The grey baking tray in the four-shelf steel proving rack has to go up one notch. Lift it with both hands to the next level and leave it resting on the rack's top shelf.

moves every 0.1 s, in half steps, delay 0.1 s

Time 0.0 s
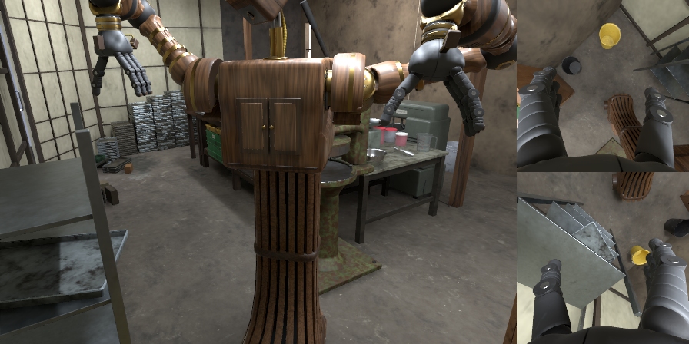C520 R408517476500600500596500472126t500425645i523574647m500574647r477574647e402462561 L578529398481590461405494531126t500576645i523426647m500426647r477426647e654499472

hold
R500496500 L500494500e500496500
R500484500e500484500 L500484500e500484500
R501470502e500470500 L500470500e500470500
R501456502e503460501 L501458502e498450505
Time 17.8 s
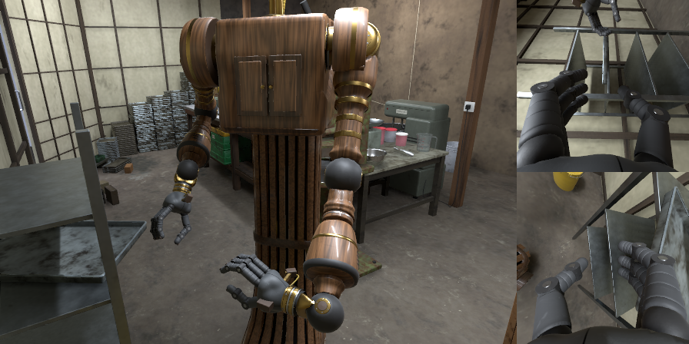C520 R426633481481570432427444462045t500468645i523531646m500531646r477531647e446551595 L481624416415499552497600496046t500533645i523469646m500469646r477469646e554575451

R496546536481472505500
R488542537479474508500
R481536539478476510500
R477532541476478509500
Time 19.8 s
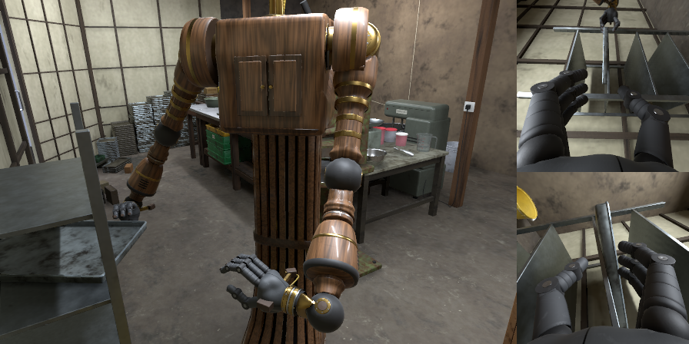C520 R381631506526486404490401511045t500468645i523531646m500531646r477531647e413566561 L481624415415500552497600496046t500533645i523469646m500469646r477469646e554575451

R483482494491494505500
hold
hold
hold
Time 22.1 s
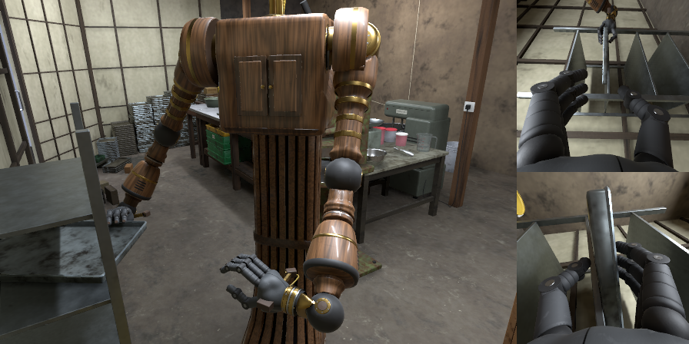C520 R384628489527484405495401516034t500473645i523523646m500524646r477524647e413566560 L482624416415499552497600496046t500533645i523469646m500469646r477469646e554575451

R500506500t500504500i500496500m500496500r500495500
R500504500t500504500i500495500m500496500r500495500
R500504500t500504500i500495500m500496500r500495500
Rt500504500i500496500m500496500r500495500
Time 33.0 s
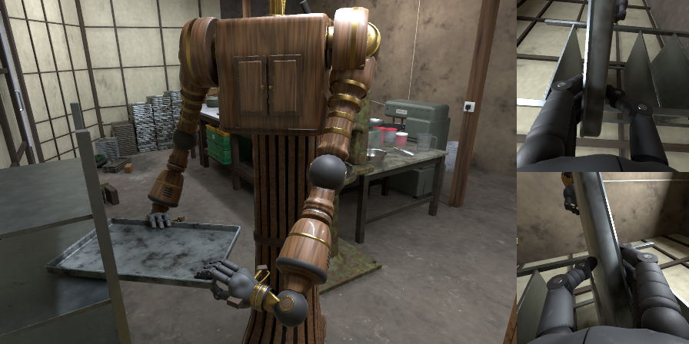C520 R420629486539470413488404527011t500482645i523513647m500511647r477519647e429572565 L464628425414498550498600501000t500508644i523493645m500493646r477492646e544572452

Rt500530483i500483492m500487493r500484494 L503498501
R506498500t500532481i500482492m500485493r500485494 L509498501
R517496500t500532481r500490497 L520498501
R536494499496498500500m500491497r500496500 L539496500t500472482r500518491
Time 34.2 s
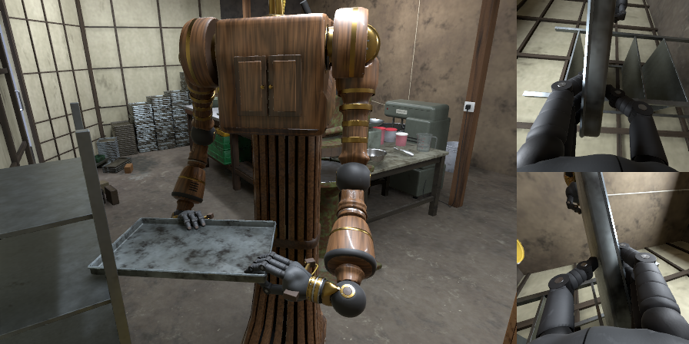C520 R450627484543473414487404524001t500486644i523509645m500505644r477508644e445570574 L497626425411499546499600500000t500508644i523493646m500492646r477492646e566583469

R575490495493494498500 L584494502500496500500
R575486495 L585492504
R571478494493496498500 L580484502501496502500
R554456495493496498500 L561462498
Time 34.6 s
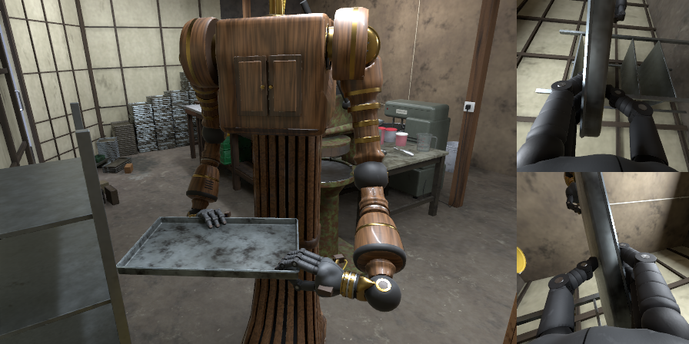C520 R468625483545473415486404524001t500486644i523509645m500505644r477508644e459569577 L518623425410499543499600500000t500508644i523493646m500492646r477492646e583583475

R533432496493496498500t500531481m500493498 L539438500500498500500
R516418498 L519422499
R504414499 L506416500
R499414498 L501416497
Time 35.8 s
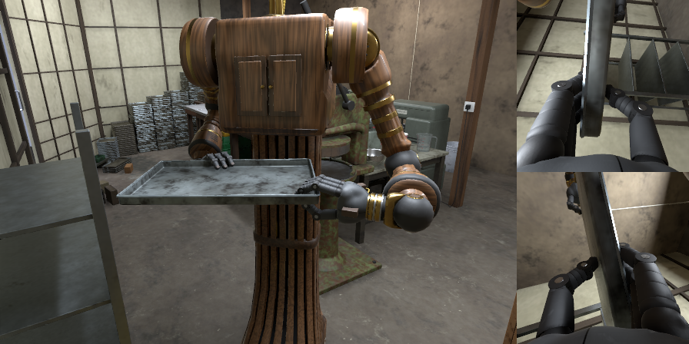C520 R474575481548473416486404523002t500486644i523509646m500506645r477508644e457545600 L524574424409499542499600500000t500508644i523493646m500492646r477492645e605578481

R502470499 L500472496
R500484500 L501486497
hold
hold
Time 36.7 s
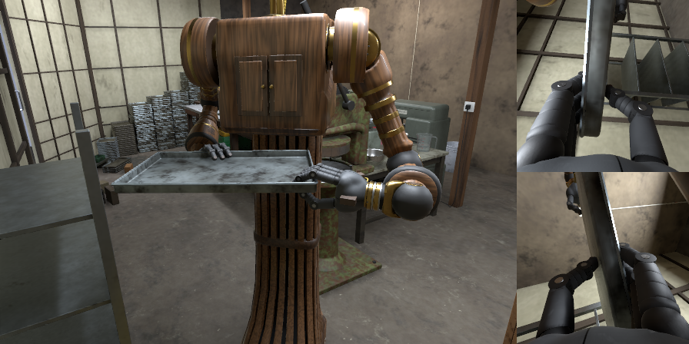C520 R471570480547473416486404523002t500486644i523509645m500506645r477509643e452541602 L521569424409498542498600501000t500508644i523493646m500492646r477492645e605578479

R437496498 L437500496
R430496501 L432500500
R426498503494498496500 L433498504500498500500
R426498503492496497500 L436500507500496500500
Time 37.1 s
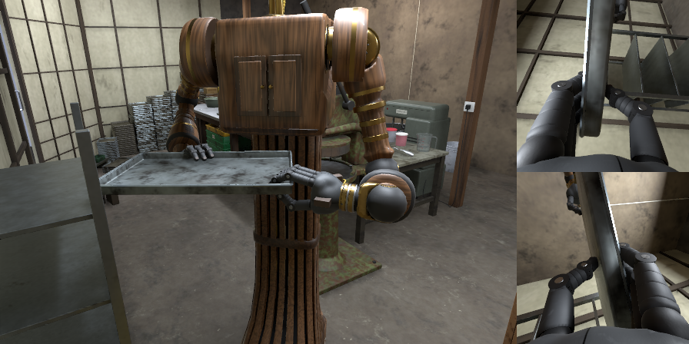C520 R457570480548473417486404523002t500486644i523509645m500506645r477510644e427537599 L507569423409498542498600501000t500508644i523493646m500492646r477492645e590583479

R429500504493496498500 L438504511499496498500
R429504506 L441508514499496498500
R434508508492496497500 L446512516500494500500
R441510508492496497500 L453516516500494500500
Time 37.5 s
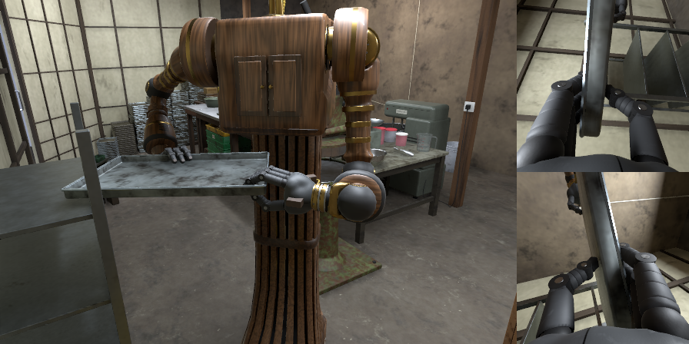C520 R442571480550473418485404522001t500486644i523509645m500506644r477510644e402527589 L493570425408498539499600501000t500508644i523493646m500492646r477492645e573585483

R452508508493496498500 L463514514
R462504506493496498500 L473510513500498500500
R475502503 L481506507500496500500
R486500503 L491504504
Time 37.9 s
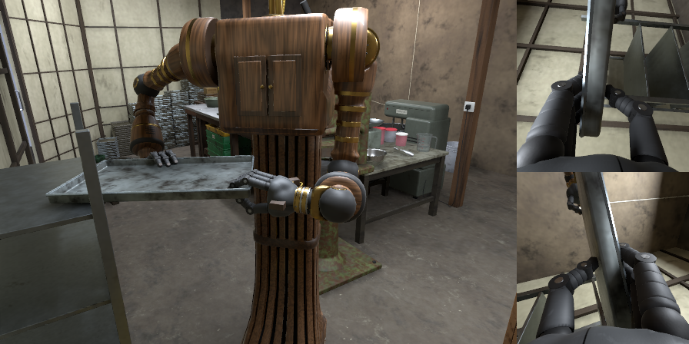C520 R431574481553473419485404522001t500486644i523509645m500506644r477510644e393523582 L485573428407498536498600500000t500508644i523493646m500492646r477492645e563585488

L497502503
Rt500532479i500486494m500493497r500495499
R499494503
hold
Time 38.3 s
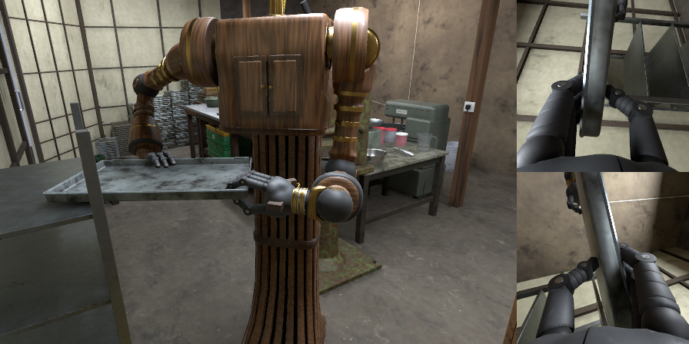C520 R430575482553473419485404522001t500487644i523509645m500505644r477510644e392523581 L484573429407498535498600500000t500508644i523493646m500492646r477492646e561585490

hold
R499496503t500525486i500489496m500495499r500496499
Rt500509496i500496499m500498500r500499500
R499496503t500499500i500501500m500501500r500501500 Lt500472483m500515493r500519490
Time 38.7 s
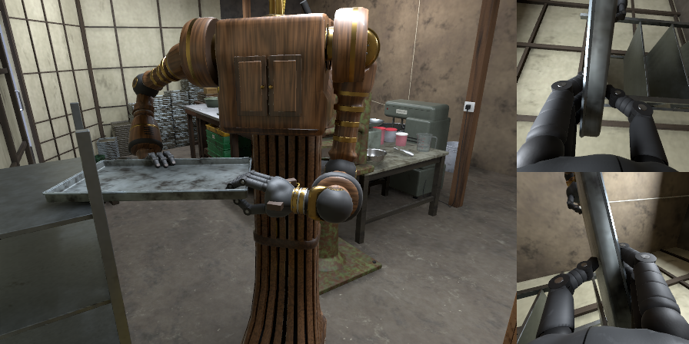C520 R430575482553473419485404522002t500486644i523509645m500506645r477510644e392523582 L484573429407498535498600500000t500508644i523493646m500492646r477492646e561585490

Rt500498500i500502500m500502500r500502500
R500498500495498498500t500498500i500503500m500503500r500504500
R500498500t500497500i500504500m500504500r500504500
Rt500491500i500513500m500515501r500512501
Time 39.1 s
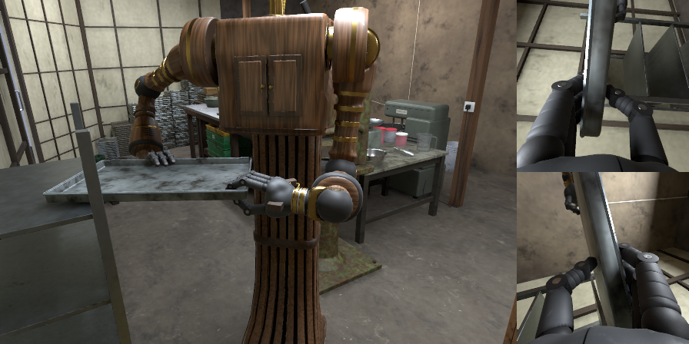C520 R430574482553471420484404524008t500482645i523512646m500509645r477513645e393525582 L484574429406498535498600500000t500508644i523493646m500493646r477492645e561585490

Rt500489500m500518501r500514502
Rt500493500i500509501m500513501r500510502
Rt500497500m500505501r500503501
hold
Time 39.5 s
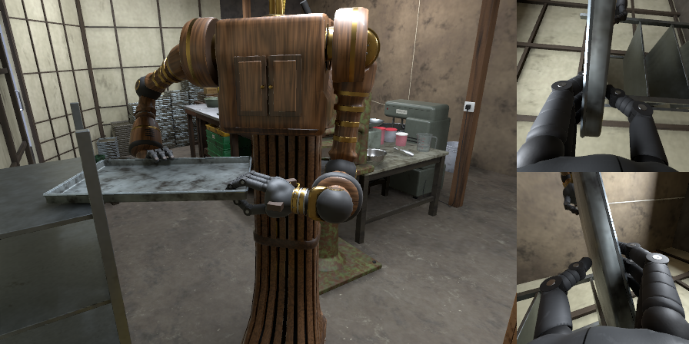C520 R430574482553470421484405525033t500474645i523523646m500524646r477525646e394526582 L484574429407498535498600500000t500508644i523493646m500493646r477492645e561585490

Rt500501500
R503500501
R511498500
R522494500
R543492501499498498500
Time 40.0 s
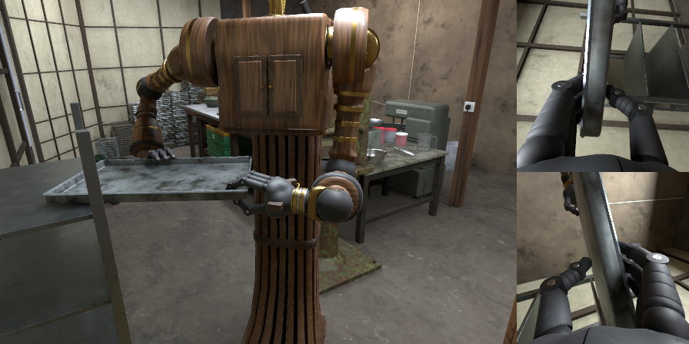C520 R432574482553470421484405525032t500474645i523524647m500524647r477524646e395526583 L484574428407498536498600500000t500508644i523493646m500493646r477492645e561585490

R563492502497498499500
R579492500497498499500
R587496499497496499500
R589498498497494499500
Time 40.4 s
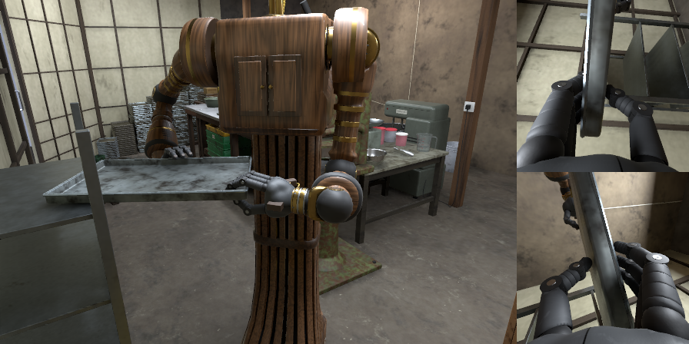C520 R446573482553468422482405526032t500474645i523524647m500524647r477524646e407533590 L484574429407498536498600500000t500508644i523493646m500493646r477492645e561585490

R583498498497494499500 L499498498500498500500
R561498498
R538500498
R519500499
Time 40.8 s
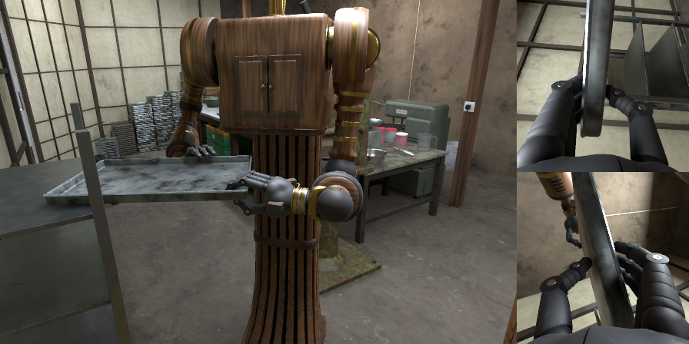C520 R463572481555466423480406528032t500474645i523524647m500524647r477524646e433544597 L484573428406498535498600500000t500508644i523493646m500493646r477492645e561585490

R504500500500498500500
L500498500
hold
hold
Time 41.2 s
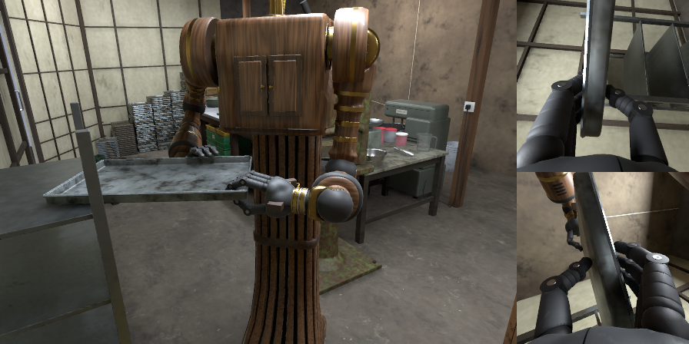C520 R463572481555466424480406528032t500474645i523524647m500524647r477524646e434545597 L484573428406498535498600500000t500508644i523493646m500493646r477492645e561585490

hold
hold
R501498502
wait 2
R505504502
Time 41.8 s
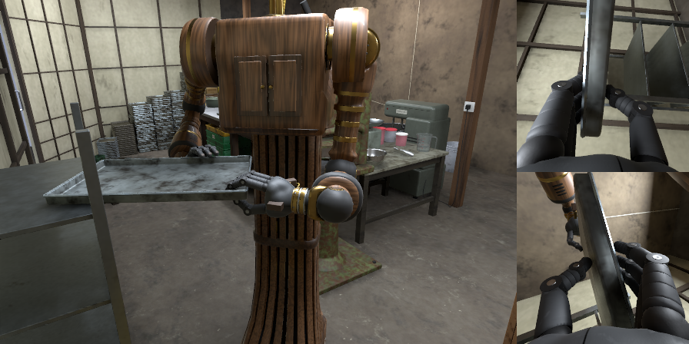C520 R463572481555466424480406527032t500474645i523524647m500524647r477524646e434544597 L484573428406498535498600500000t500508644i523493646m500493646r477493645e561585490

R510508503500502500500t500504500i500496500m500496500r500496500
R510508503500504500500t500505500i500495500m500495500r500495500
R510508503i500495500m500495500
R507506502500502500500t500505500i500495500m500495500r500495500
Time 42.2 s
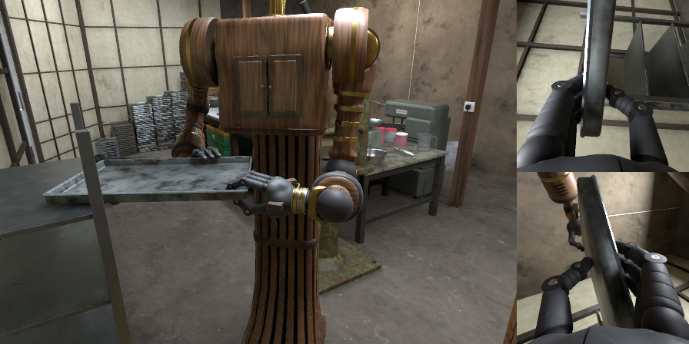C520 R465574482554466423480406528025t500477645i523520647m500520647r477521646e438545597 L484573428406498535498600500000t500508644i523493646m500493646r477492645e561585490

Rt500504500i500495500m500495500r500495500
Rt500504500i500495500m500495500r500495500
Rt500504500i500495500m500495500r500495500
Rt500499500i500495500m500495500r500501500
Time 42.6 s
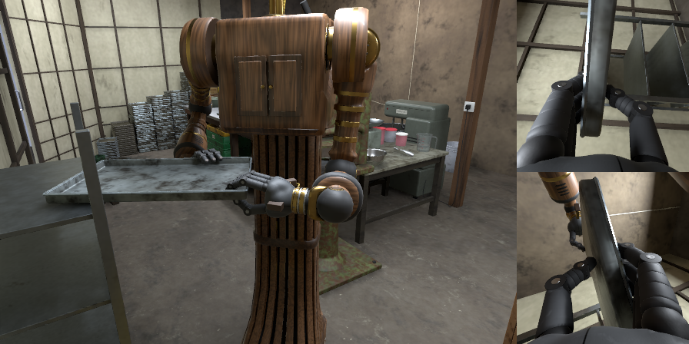C520 R466574482553466423481406528016t500481645i523515647m500515647r477516647e440546597 L484573428406498535498600500000t500508644i523493645m500493646r477492645e561585490

Rt500499500i500497500m500495500
Ri500500499m500495500
Rm500495500
Rt500507498i500496499m500497499r500496499 Li500511495
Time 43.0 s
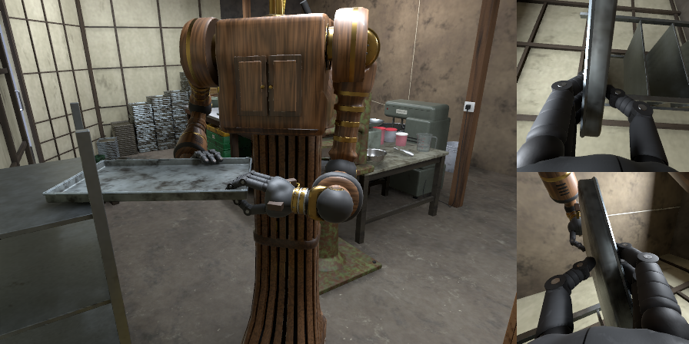C520 R466574482553466422481406528012t500480645i523513646m500510647r477517647e440546598 L484573428406498535498600500000t500508644i523494645m500493646r477492645e562585490

Rt500520492i500489497m500492496r500490497
Rt500530485i500483494m500486493r500484494 Lt500478488i500509496m500511495r500514493
Rt500531482i500483492m500485492r500485494 Lt500492497i500503499m500504499r500505498
Rt500531482i500484493m500486493r500490496 Lt500501500i500499500m500499500r500499500
Ri500486494m500488495r500495499 Lt500502500i500498500m500498500r500498500
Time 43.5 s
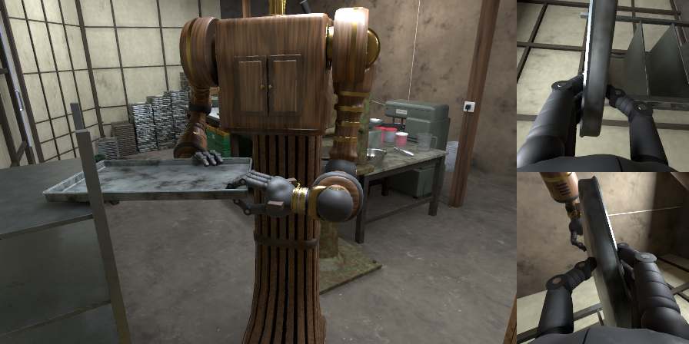C520 R466575482553467422481406527005t500483644i523508645m500506644r477507643e440546598 L484573428406498535498600500000t500509644i523493646m500492646r477491646e561585490

Rm500490497r500498501 Lt500503500i500497500m500497500r500498500
Rm500491497r500498500 Lt500504500i500496500m500496500r500497500
Lt500513500i500487500m500487500r500487500
Rr500495498 Lt500521500i500480500m500480500r500477499
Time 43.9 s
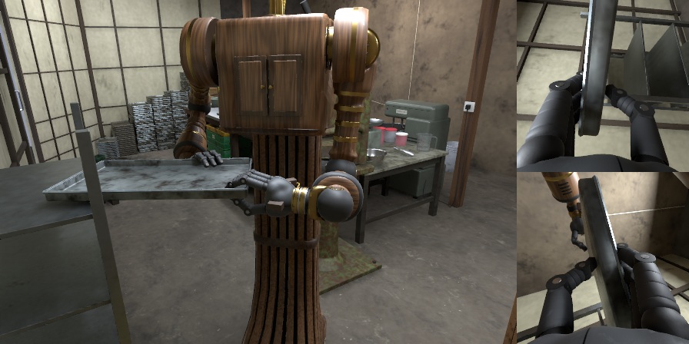C520 R466575482553468422482405526003t500484644i523507644m500505644r477507644e439545598 L484573428406498535498600500005t500511645i523490646m500489646r477488646e562585490

Li500482501r500477499
Lm500489500r500479499
Lr500486499
Lt500503500
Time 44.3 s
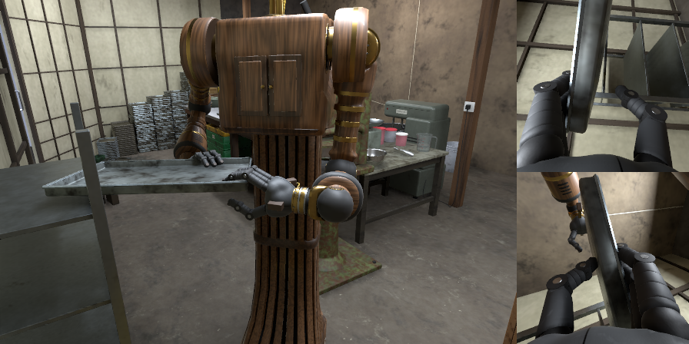C520 R466575482553468422482405526000t500485643i523506644m500503643r477507643e440545598 L484573428406498535498600500041t500530645i523472647m500471646r477465646e562585490

Li500499500r500505501
Lr500510502
L500496500r500511501
Rm500493497 L500494500
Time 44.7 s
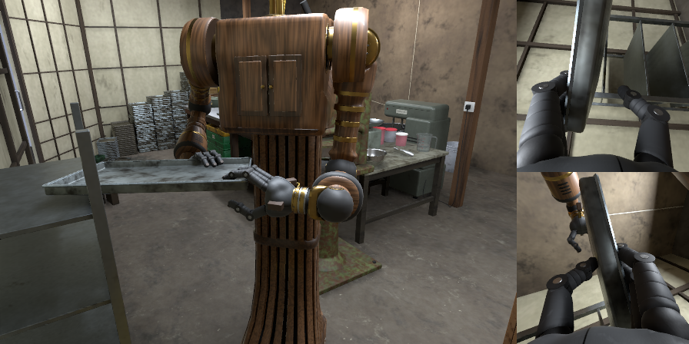C520 R466575482553468422482405526000t500485643i523506644m500503643r477507643e440545598 L484573428406498535498600500045t500532645i523470647m500469646r477462646e562585490

L500494500r500505500
L498494501
L498494501r500503500
L500494500
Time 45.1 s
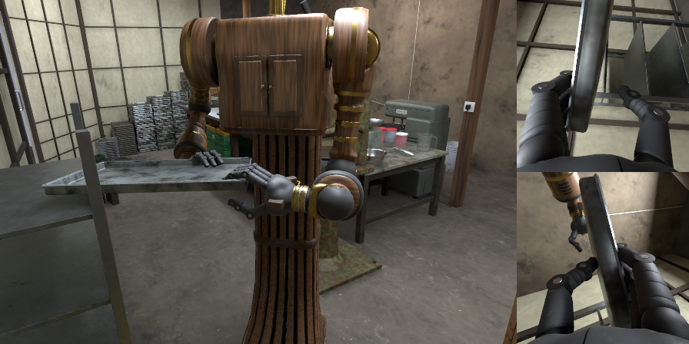C520 R466575482553468422482405526000t500486643i523506644m500503643r477507643e440545598 L484572428406498535498600500045t500532645i523470647m500469646r477469646e561585490

R498498501 L504494499
R490498502 L517496494
R480498503 L534498487r500499500
R466496507495496498500 L554498479
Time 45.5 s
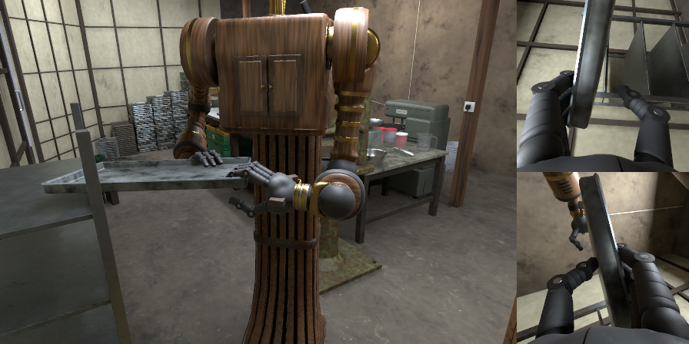C520 R465575482553468422482405526000t500486643i523506644m500503643r477507643e438545598 L486571428406499535498600500045t500532645i523470647m500469646r477471646e563585489

R450496508 L571498473r500498500
R434494512 L578498470
R426494513494498496500i500487494m500493498r500496500 L578498470
R423494512 L575498473
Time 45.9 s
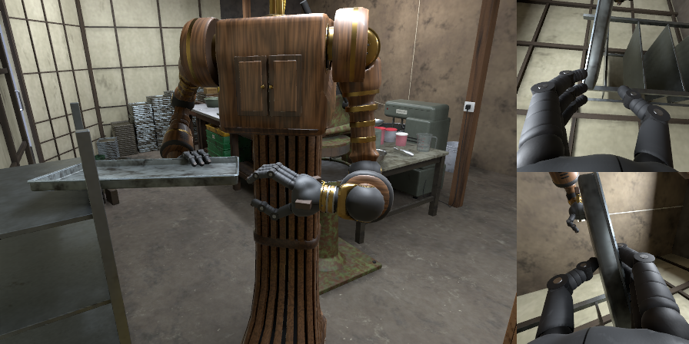C520 R454574484555468423482405526000t500487643i523505644m500504643r477507643e420538595 L501571422406499535499600500046t500532645i523469647m500469646r477469646e581585483

R423494512 L568498476
R425494511m500492497r500494498 L551500483
R424496510 L532500490
R423498510 L515500494
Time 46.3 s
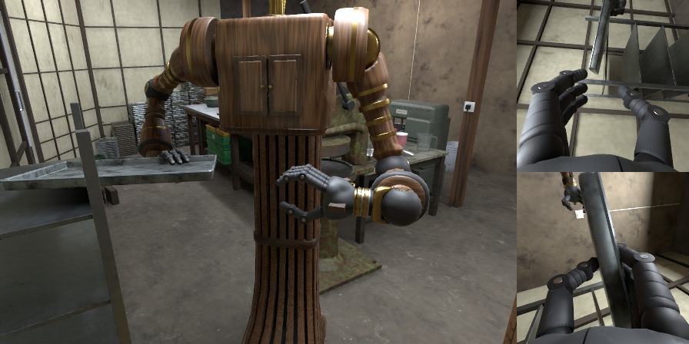C520 R438573486556468423481405525000t500487642i523505644m500504644r477508644e399527586 L515570417406499535499600500046t500532645i523469647m500469646r477469646e597580477

R422498508
R423498506495504498500
R424498503495506498500
R423496501494508496500
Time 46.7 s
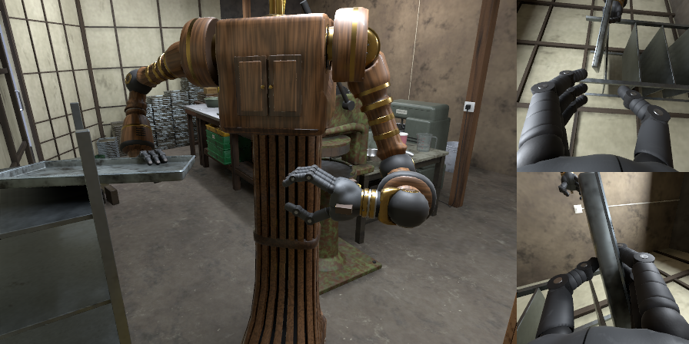C520 R421574487555469423482405526000t500487642i523505644m500504644r477507644e386518576 L517570416406498535498600500046t500532645i523469647m500469646r477469646e599579477

R424496497494508496500 L501498502
R426496492494512496500
R430496484494516496500
R441496473494520496500
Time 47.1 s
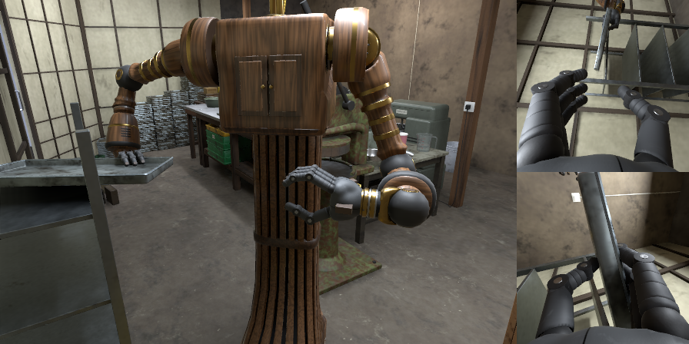C520 R404573486550468420483405527000t500487642i523505644m500504644r477507644e381515570 L517570416406498535498600500046t500532645i523469647m500469646r477469646e599579477

R453498467494526496500
R468498461495528498500
R482498460495526498500
R494500457494524496500
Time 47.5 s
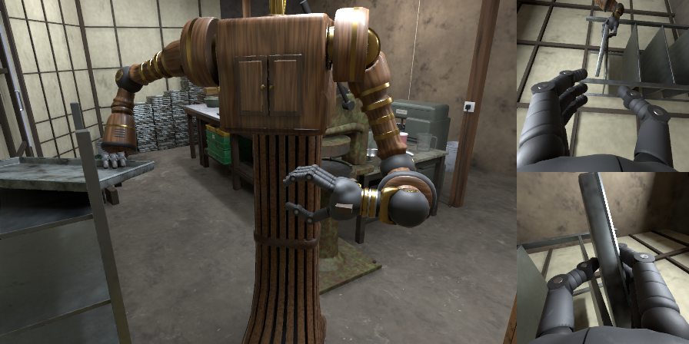C520 R394573478535469412489405529000t500488642i523506644m500504644r477508644e381516570 L517570416406498535498600500046t500532645i523469647m500469646r477469646e599579477

R502500454494524496500
R511498455495524498500t500525485i500486493m500490496
R515498456497524499500
R520498456500524500500
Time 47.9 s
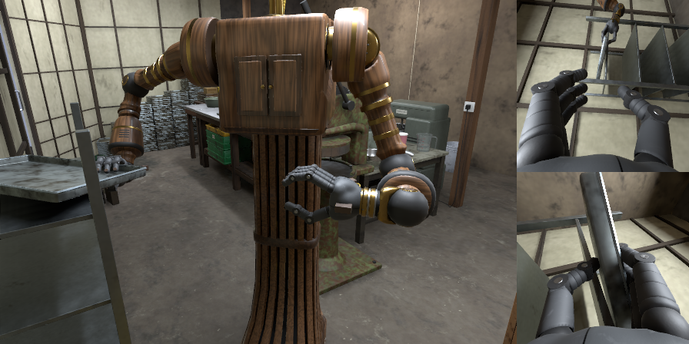C520 R393573469517469406495405530000t500488642i523506644m500505645r477509644e386522574 L517570416406498535498600500046t500532645i523469647m500469646r477469646e599579477

R520498458500524500500
R521496460500524500500
R524496461502526499500
R524498461503526501500
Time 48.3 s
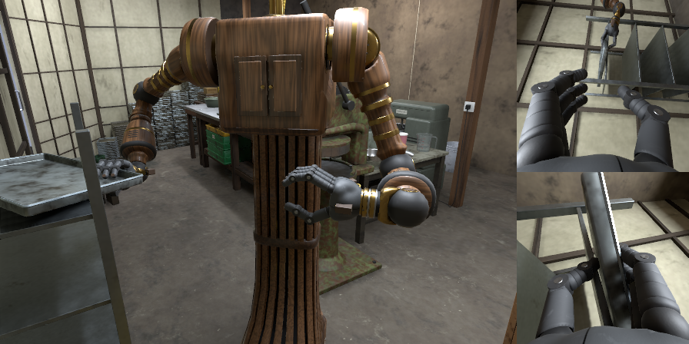C520 R396574459499474404500404526000t500488642i523506643m500505644r477507643e394531579 L517570416406498535498600500046t500532645i523469647m500469646r477469646e599579477

R523496464503524501500
R523496465503524501500
R522498468503524501500
R520498469503524501500
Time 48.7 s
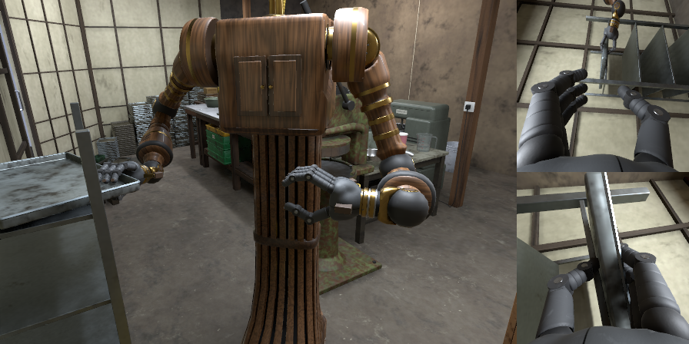C520 R401574451480479404504402520000t500488642i523506643m500504644r477506643e410547583 L517570416406498535498600500046t500532645i523469647m500469646r477469646e599579477

R521498471503524501500
R519498476503522501500
R514498480503518501500
R508498486501512504500
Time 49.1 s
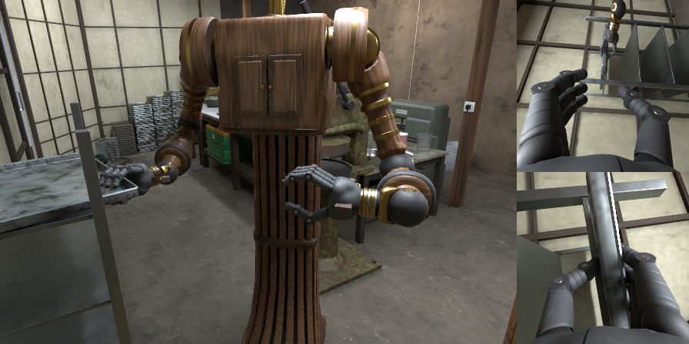C520 R405574444463483409505401516000t500489641i523506643m500505645r477506644e433563580 L517570416406498535498600500046t500532645i523469647m500469646r477469646e599579477

R503498492500508504500t500523487i500486494m500489495
hold
R500498500
hold
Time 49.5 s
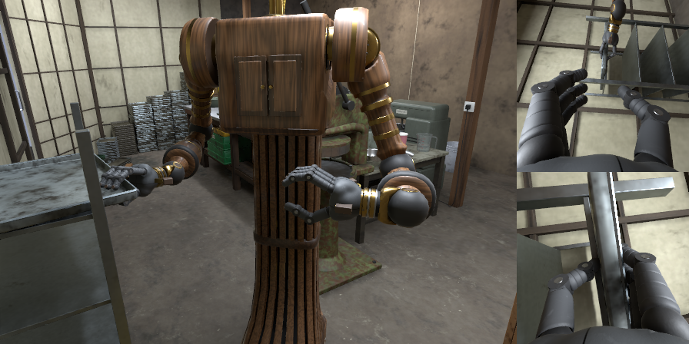C520 R406574442457484411506401514000t500489641i523506643m500505645r477506644e442567577 L517570416406498535498600500046t500532645i523469647m500469646r477469646e599579477

hold
R500498500501502502500t500512494i500493497m500494497r500498499
Rt500499500i500499500m500499500r500499500
R500500500499500503500t500498500i500501500m500501500r500502500
Rt500497500i500502500m500502500r500503500
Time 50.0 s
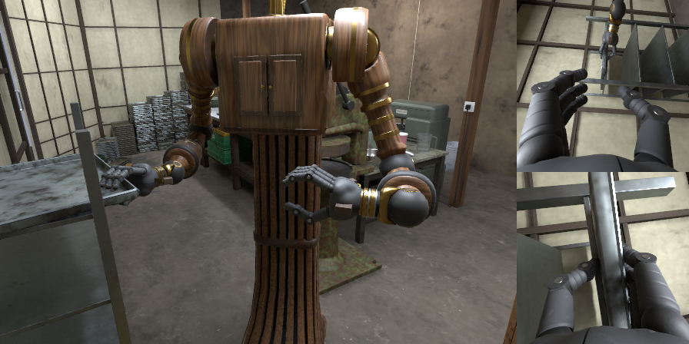C520 R406574442456485411506401514000t500489641i523508644m500506645r477506644e442567578 L517570416406498535498600500046t500532645i523469647m500469646r477469646e599579477

Rt500497500i500502500m500504500r500504500
Rt500490501i500510500m500513500r500511501
Rt500481502i500519501m500525500r500520502
Rt500484503i500523501m500521501r500519502
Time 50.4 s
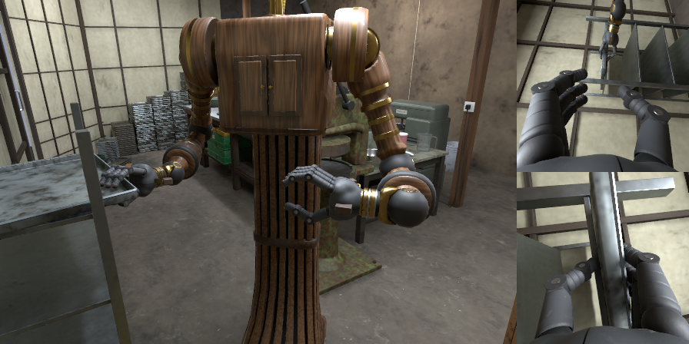C520 R406575442457485411507401514008t500485642i523512645m500510645r477511644e442567577 L517570416406498535498600500046t500532645i523469647m500469646r477469646e599579477

Ri500514501
Rt500494502i500506501m500505501r500507501
Rt500497501 L500500500
hold
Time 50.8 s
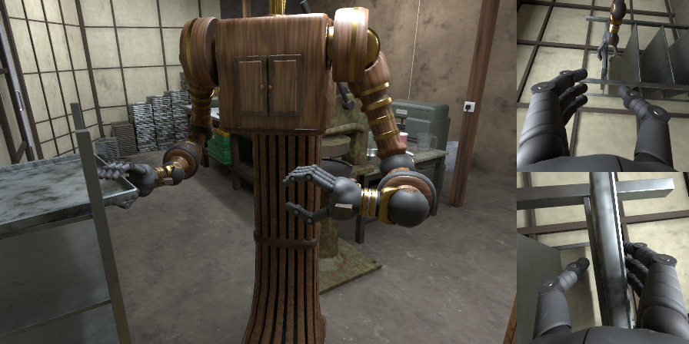C520 R406574442457484411507401514043t500470644i523531646m500530646r477529646e442567577 L517570416406498535498600500046t500532645i523469647m500469646r477469646e599579477

R500498500
R500496500t500499500
R500494500
R500494500
R501494502
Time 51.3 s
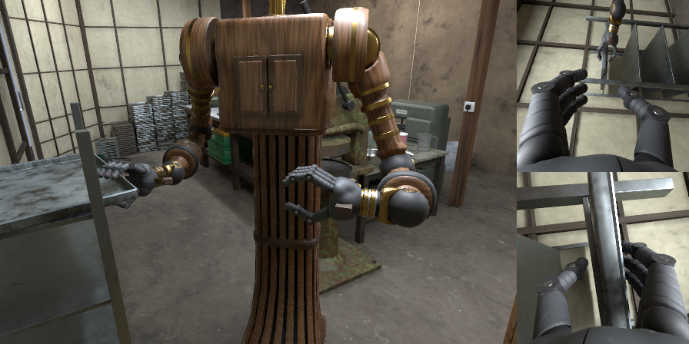C520 R406574442457484411507401514045t500468645i523531646m500531647r477530646e442567577 L517570416406498535498600500046t500532645i523469647m500469646r477469646e599579477

R501494502
R500492500
R500492500
R505496502
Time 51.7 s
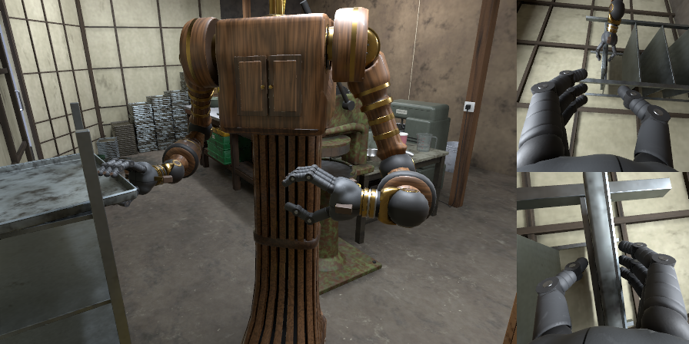C520 R406573442457484411507401514045t500468645i523531646m500531647r477530646e441567578 L517570416406498535498600500046t500532645i523469647m500469646r477469646e599579477

R519498506
R536498510500498500500
R551498515500496500500
R558498517500494500500
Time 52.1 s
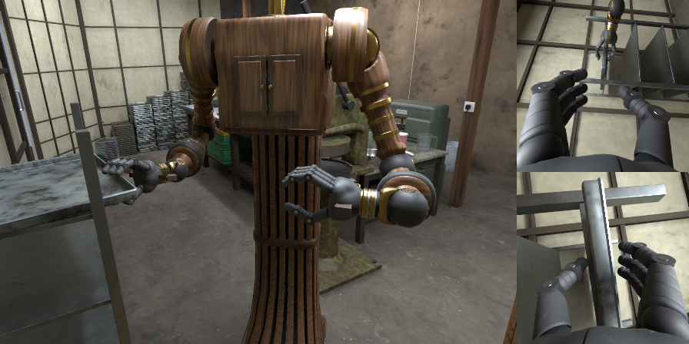C520 R410572443457484411507401514045t500468645i523531646m500531647r477530646e448567579 L517570416406498535498600500046t500532645i523469647m500469646r477469646e599579477

R559500514498494501500
R549510511
R533530509500496500500
R519538504
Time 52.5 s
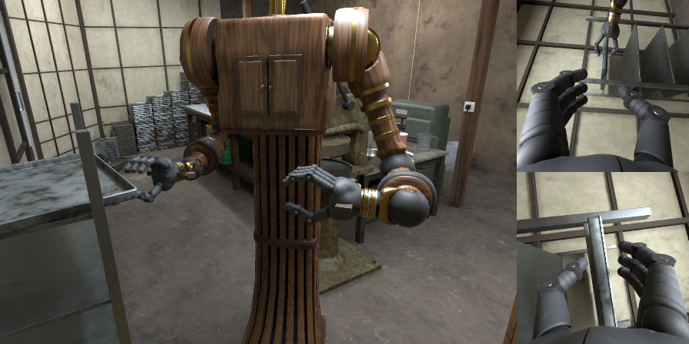C520 R422573447459484410507401515045t500468645i523531646m500531647r477530646e467566580 L517570416406498535498600500046t500532645i523469647m500469646r477469646e599579477

R507532502
R501520502
hold
hold
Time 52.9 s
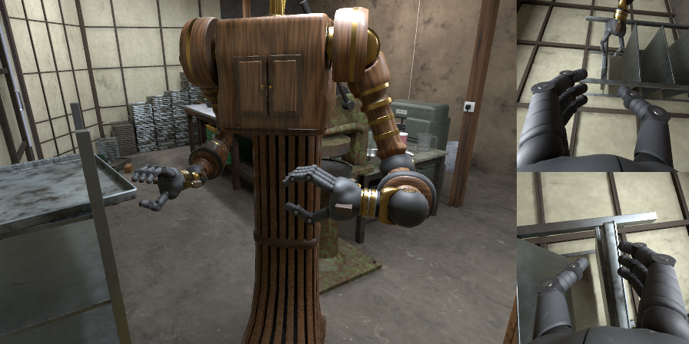C520 R425580447461484409506401515045t500468645i523531646m500531647r477530646e470566579 L517570416406498535498600500046t500532645i523469647m500469646r477469646e599579477

hold
R495500498
R490500495
R479500491
